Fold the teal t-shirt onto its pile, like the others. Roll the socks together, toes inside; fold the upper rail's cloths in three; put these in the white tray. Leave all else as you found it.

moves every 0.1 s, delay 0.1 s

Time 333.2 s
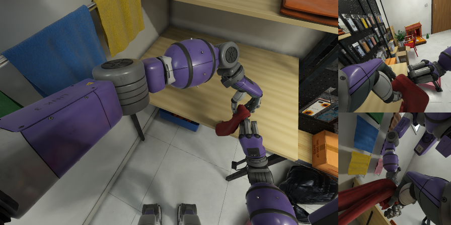C558 R565612315505481598446417487000t508556618i521529615m506547562r490543556e560603212 L566612322506596474400507504026t515476624i521434625m504435625r487434622e477556300 E500558

Lt500496500i500506500m500505500r500505500
Lt500496500i500506500m500505500r500505500
Lt500496500i500506500m500505500r500505500
Lt500496500i500506500m500505500r500505500
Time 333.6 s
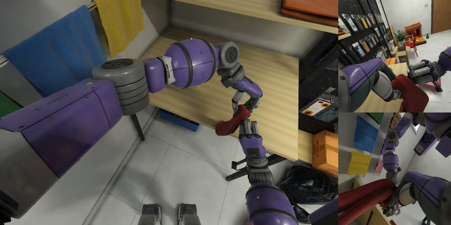C558 R565612315505481598446417487000t508556618i521529615m506547562r490543556e560603212 L566612322506596474400507504015t515472624i521441626m504441625r487440622e477556300 E500558

Lt500495500i500506500m500505500r500505500
Lt500495500i500507499m500505500r500505500
Lt500495500i500507499m500505500r500505500
Lt500494500i500507498m500505500r500505500
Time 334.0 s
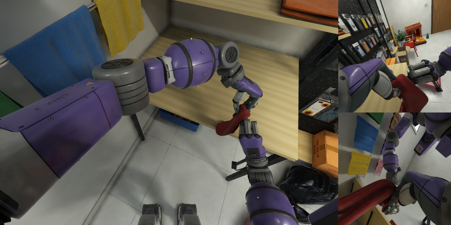C558 R565612315505482598446417487000t508556618i521529615m506547562r490543556e560603212 L566612322506596474400507504006t515468625i521447626m504447626r487446622e477556300 E500558

Lt500492499m500506499r500505500
Lt500493498i499504499m500502499r500504500
Lt501484496i498509497m500504498r500503500
Lt502477492i498514495m501506497
